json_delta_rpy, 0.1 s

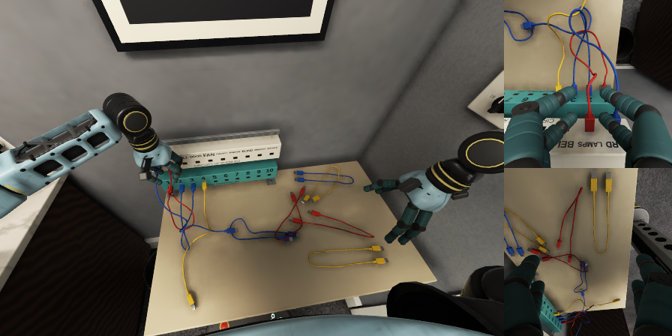R 282 -371 1021, 5 26 -97, -98 19 0, 112, tips 18 -66 131, 19 66 131, -19 66 131, -19 -66 131. L 505 177 1001, 6 0 -100, 2 100 0, 27, tips 18 22 131, 19 -22 131, -19 -22 131, -19 22 131. Base. Camera 129 -14 1448, 62 -11 -77, -17 -99 0

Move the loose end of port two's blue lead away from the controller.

{"right": {"position": {"x": -0.4, "y": 0.1, "z": 0.2}}, "left": {"position": {"x": -12.4, "y": -8.3, "z": 1.1}, "rotation": {"roll": 0.0, "pitch": 0.1, "yaw": -6.1}}}
